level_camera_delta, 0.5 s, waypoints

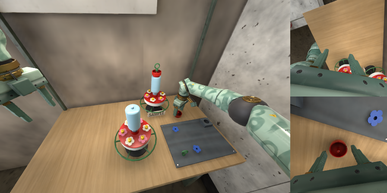R 235 503 475, 0 100 -1, -76 -1 -65, 72. L -340 225 219, 0 100 1, 31 -1 95, 60. Base. Head 0 38. Camera 542, 0 61 79, 100 0 0

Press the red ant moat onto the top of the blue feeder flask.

R499523500500500500500 L500500500 B500500500 E499500
